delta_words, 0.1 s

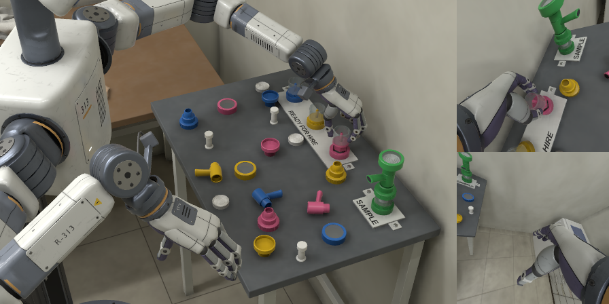R -58 867 732, 0 100 0, 99 0 -14, 96, tips 15 -12 123, 21 106 124, 4 106 125, -13 107 122, -28 104 102. L 274 1114 1339, 0 100 0, -95 0 32, 35, tips 16 -20 124, 24 -69 125, 7 -71 125, -10 -43 55, -22 -42 51. Base. Camera 1186, -1 66 75, 100 1 0

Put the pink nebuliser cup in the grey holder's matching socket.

R right 0 L down 6 close 14t500485497i499507498m500508497r500500500l500500500 B500500500
